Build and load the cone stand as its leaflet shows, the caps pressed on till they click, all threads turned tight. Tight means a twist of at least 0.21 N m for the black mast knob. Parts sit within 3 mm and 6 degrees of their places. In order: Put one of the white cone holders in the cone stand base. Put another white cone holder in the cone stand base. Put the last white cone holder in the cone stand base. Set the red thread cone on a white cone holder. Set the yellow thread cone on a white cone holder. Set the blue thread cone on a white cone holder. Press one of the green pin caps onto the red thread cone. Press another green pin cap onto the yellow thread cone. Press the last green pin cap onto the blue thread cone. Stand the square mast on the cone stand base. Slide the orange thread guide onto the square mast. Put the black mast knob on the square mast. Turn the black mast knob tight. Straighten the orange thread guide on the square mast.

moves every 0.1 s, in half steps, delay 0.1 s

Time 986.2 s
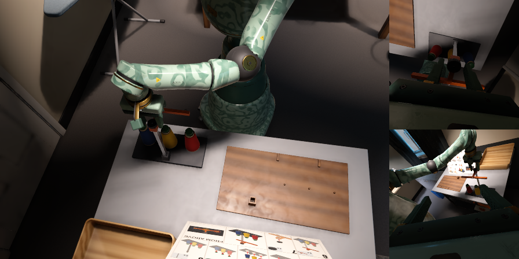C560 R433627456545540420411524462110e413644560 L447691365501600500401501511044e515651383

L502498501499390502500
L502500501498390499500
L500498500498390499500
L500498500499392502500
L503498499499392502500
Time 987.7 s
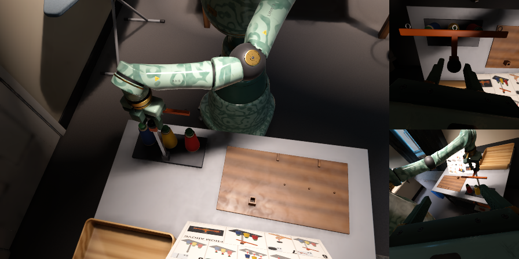C560 R433627456545540420411524462110e413644560 L447691364500600500595500470044e517645379

L500498500497392501500
L499498502499414502500
L499500502500456500500
hold
L502498501
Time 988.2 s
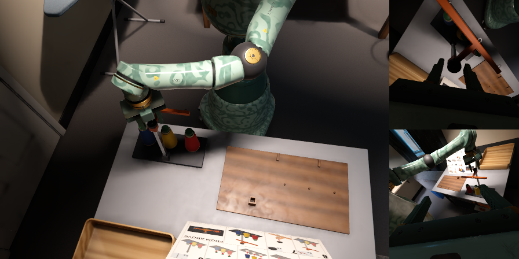C560 R433627456545540420411524462110e413644560 L447691365501600500593499537044e518643378

hold
hold
L500500500500500500474
hold
hold
hold
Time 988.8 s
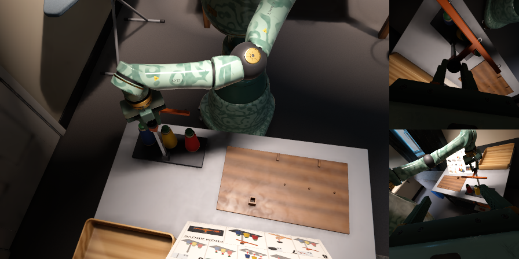C560 R433627456545540420411524462110e413644560 L447691364501600500593499537027e517643378

L502498501500524500500
L500498500500568500500
L501498498502600501500
L501498498502612501500
L500498500502612501500
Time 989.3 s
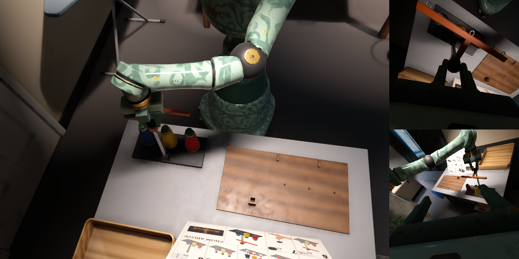C560 R433627456545540420411524462110e413644560 L447691364501600500600499497027e517644378

L499500502502614501500
L498500499503614499500e493514510
L498500499503614499500
L500500500503612499500
L502498501504612500500
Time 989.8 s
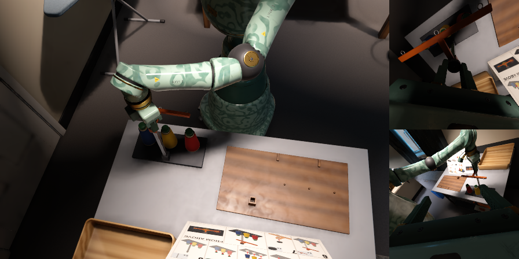C560 R433627456545540420411524462110e413644560 L447691363501600499550499413027e516647380

L502498501504612500500
L502500501503614499500
L501500503503614499500
L501500503503614497500
L501500503503614497500
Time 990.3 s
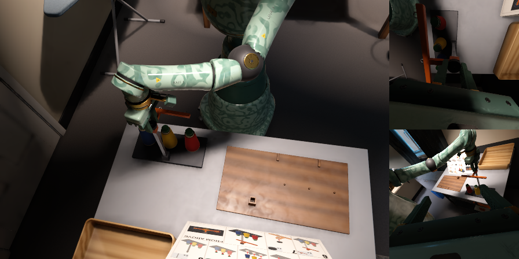C560 R433627456545540420411524462110e413644560 L447691363499600499453499412027e516649381

L502500501503614497500e491510509
L502500501503602497500
L501500503502582496500
L504500502502568496500
L502500501501566498500
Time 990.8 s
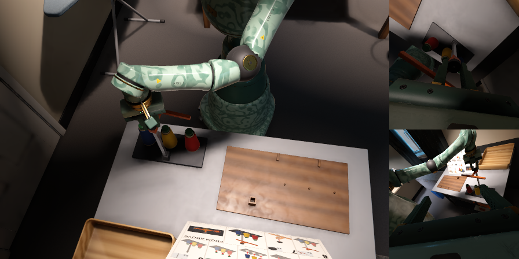C560 R433627456545540420411524462110e413644560 L447691363499600500401499483027e515651383

L502500501501554498500
L501498503500530500500
L502498501500512500500
hold
hold
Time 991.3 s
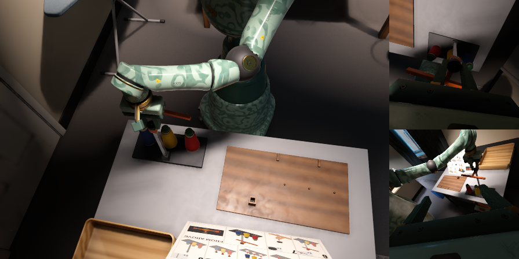C560 R433627456545540420411524462110e413644560 L447691363500600500402500517029e515651383

L499498502500500500500
L499498502500498500500
hold
L500498500500500500515
hold
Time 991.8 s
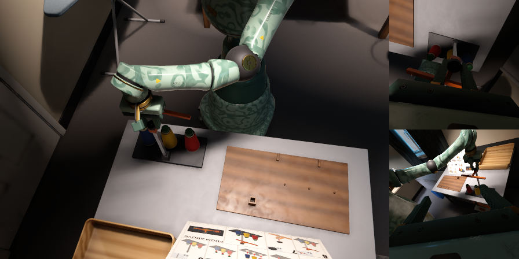C560 R433627456545540420411524462110e413644560 L447691363500600500401500516030e515651383

hold
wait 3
L501488503
L503472503500500500510
L515448511
L531434523500500500529
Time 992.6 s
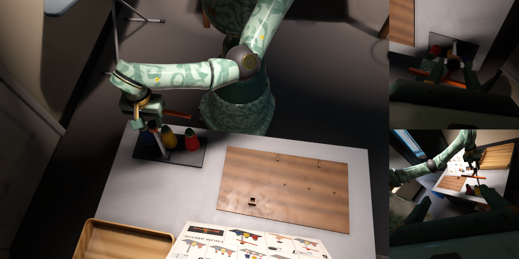C560 R433627456545540420411524462110e413644560 L447688364500600500401500516046e515650382

L553436539e564456450
L572448554500500500505e581452446
L580458557
L572462554
L552472541
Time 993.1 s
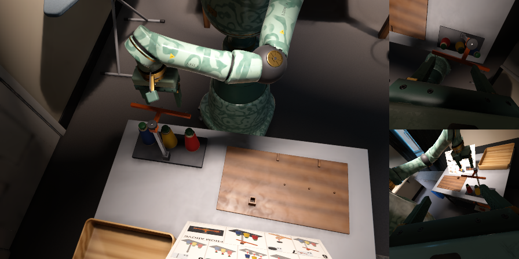C560 R433627456545540420411524462110e413644560 L461674374499600498401499517080e530640372

L532480527
L516490514
hold
hold
hold
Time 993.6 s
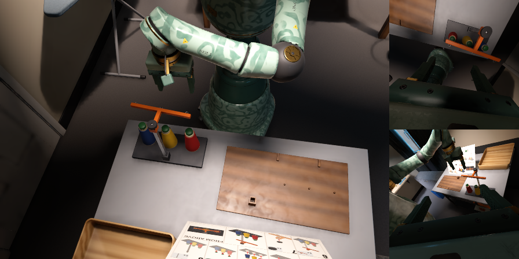C560 R433627456545540420411524462110e413644560 L469669380500600499401500517080e537636369

L489506495493500501494
L475514487486502502476
L461522480474506504500
L450526475466508507483
L444528473462508507500
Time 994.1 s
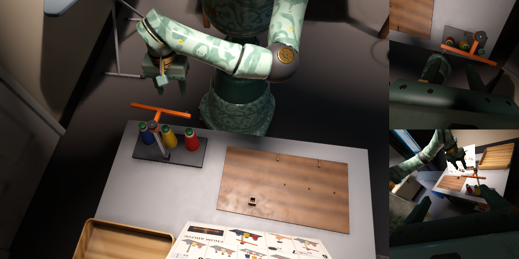C560 R433627456544540420411524462110e413644560 L464672378499599490402500518056e533638370

L442530472461508509497
L450534475463508510500
L461540480468508508500
L477538488478506505500
L492532494485504504500
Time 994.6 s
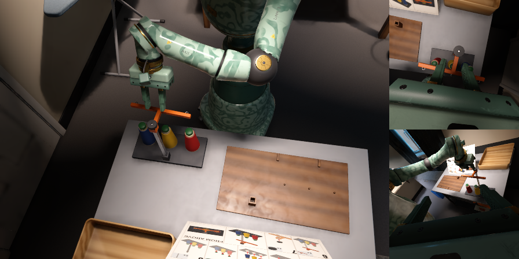C560 R433627456545540420411524462110e413644560 L451681371490591461403500525036e524649377

L499518497
hold
hold
L500510500
L500520500
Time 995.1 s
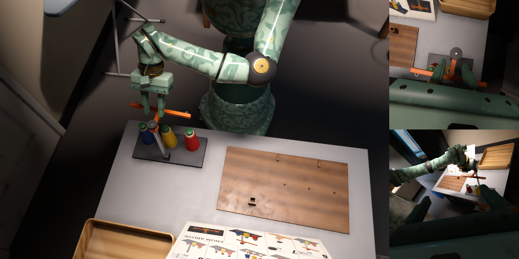C560 R433627456545540420411524462110e413644560 L449685370488588455404500527036e525653379

L502532501
L500536500499502502500
L500532500
L502522501
L502510501500500500500
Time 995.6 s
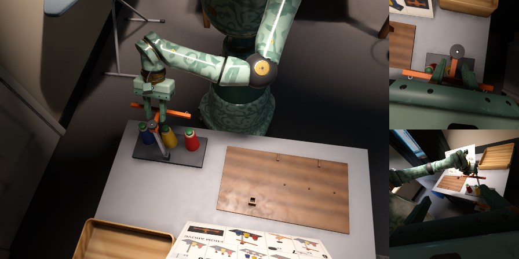C560 R433627456545540420411524462110e413644560 L449693370487588455404500527036e526656380

hold
hold
L500498500500500500464
hold
hold
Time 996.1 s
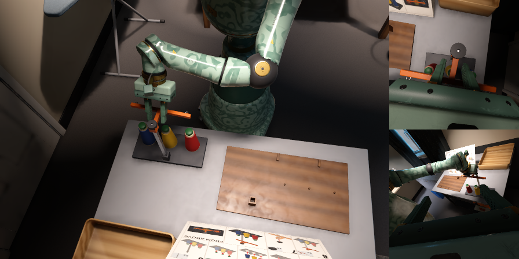C560 R433627456545540420411524462110e413644560 L449694370487588455404500527031e526657380

hold
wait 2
L499500502500496500500
L499500502500494500500
L497500501500492500500
L498498499500492500500
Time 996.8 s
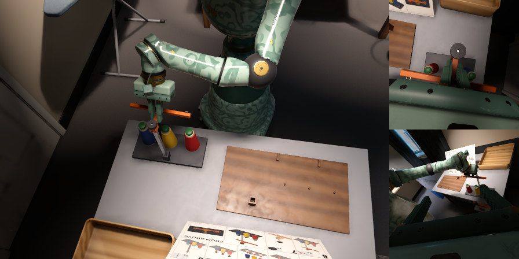C560 R433627456545540420411524462110e413644560 L449694370488588454403500525011e525657381

L497498501500492500500
L498498499500494500500
L498498499499494502500
hold
hold
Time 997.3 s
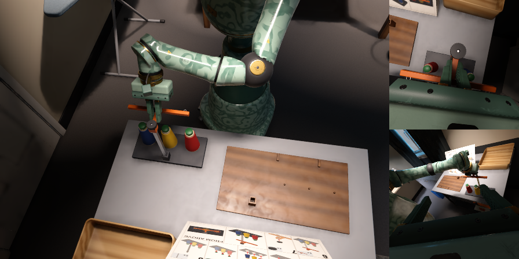C560 R433627456545540420411524462110e413644560 L448694370491588454402500519011e523656382

hold
hold
hold
L497498501
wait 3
L500498500500500500525
hold
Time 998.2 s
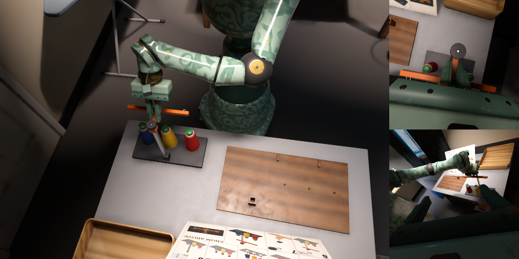C560 R433627456545540420411524462110e413644560 L448694370491588454402500519011e523656382

hold
hold
hold
hold
hold
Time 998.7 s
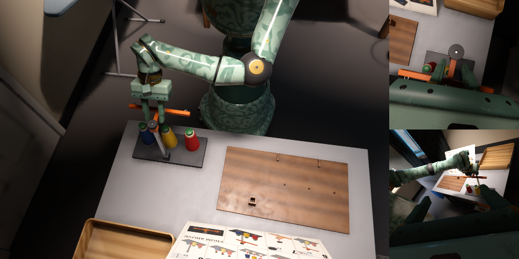C560 R433627456545540420411524462110e413644560 L448694370491588454402500519036e523656382

hold
L502500501
hold
L502500501
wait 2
L504500502500502500500
L505500502500504500464
L505500502500504500500
hold
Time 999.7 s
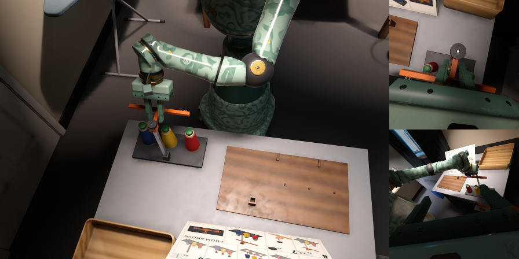C560 R433627456545540420411524462110e413644560 L449695371491588454402500520012e524657381

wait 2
L500498500500498500500
L499498497500496500500
L499498497500494500500
L498500499
L498500499
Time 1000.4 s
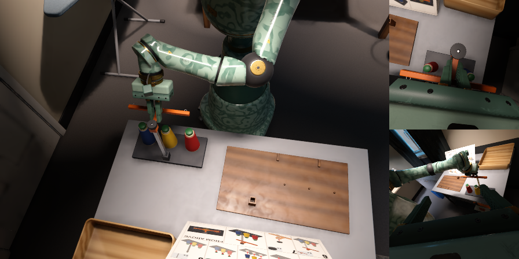C560 R433627456545540420411524462110e413644560 L449695370491589455402500519011e523657382

L498500499497498501500
hold
hold
hold
L501498498500498500510
L501498498500498500503
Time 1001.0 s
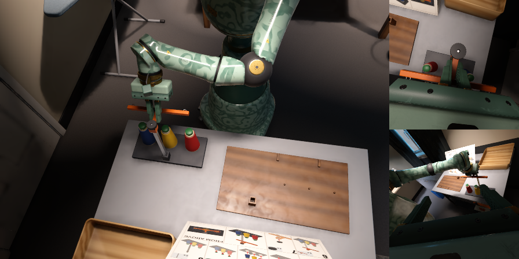C560 R433627456545540420411524462110e413644560 L448695370492588454401500517011e523656382

L500500500499500502520
hold
hold
L502498501
hold
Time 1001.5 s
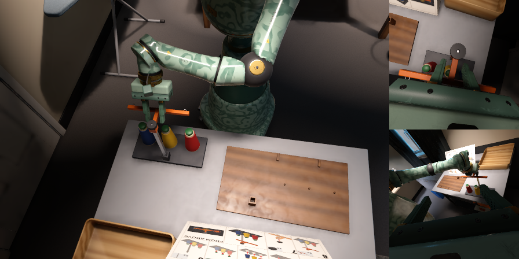C560 R433627456545540420411524462110e413644560 L448695370492588454401499517036e523657382

hold
L501488507
L504472515500500500512
L516450527
L533434534500500500536e509462475
L555426540e525426454
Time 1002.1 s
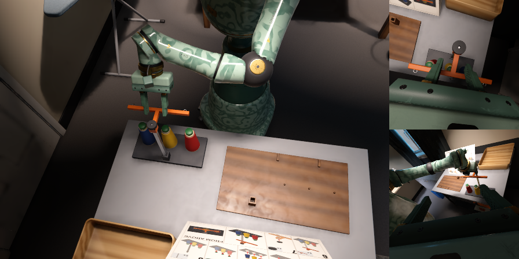C560 R433627456545540420411524462110e413644560 L451688374491588454401499517063e523655381

L574430541500500500506e537394442
L579436539501498498500e539386447
L574444535e533404464
L554458526
L536474518
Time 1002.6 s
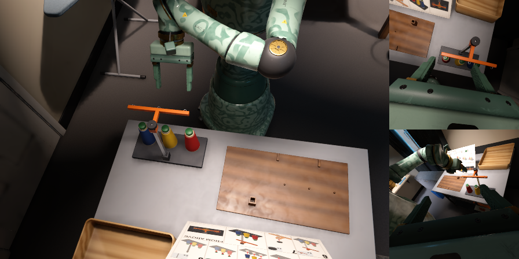C560 R433627456545540420411524462110e413644560 L468671384491588453402499517080e531632369

L517488510
hold
hold
hold
hold
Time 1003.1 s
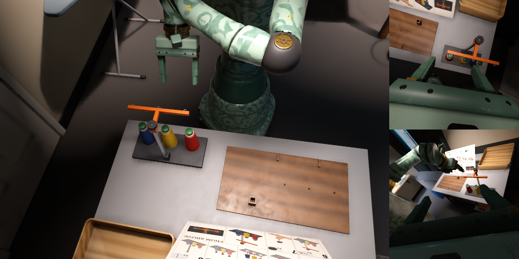C560 R433627456545540420411524462110e413644560 L471669385492588454401500517080e533627368

hold
hold
hold
hold
hold
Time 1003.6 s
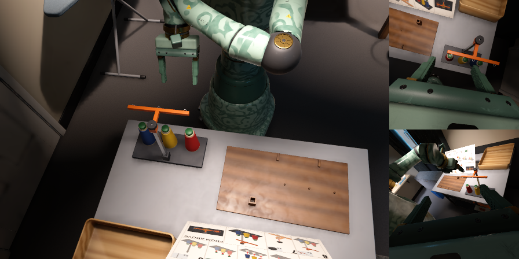C560 R433627456545540420411524462110e413644560 L471669385492588454401500517080e533627368

hold
hold
hold
hold
hold
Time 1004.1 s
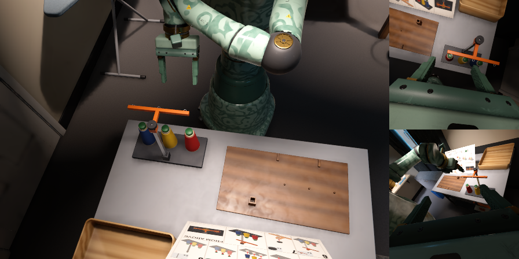C560 R433627456545540420411524462110e413644560 L471669385492588454401500517080e533627368

done
